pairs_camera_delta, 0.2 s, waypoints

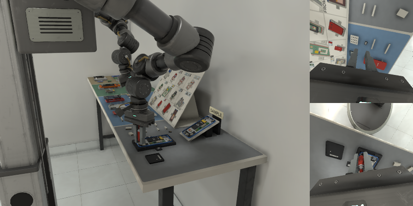R -58 143 880, 1 96 29, -80 -17 57, 15. L -94 -43 1179, 32 85 41, -90 41 -14, 22. Base. Camera 430, 0 -96 -29

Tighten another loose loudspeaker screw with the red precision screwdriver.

R: position x=+0 y=-2 z=+0 rotation rx=-0.1 ry=-23.0 rz=-6.9 grip=-14 | L: position x=+0 y=+0 z=+0 | base forward=+0 left=+0 turn_left=+0.0
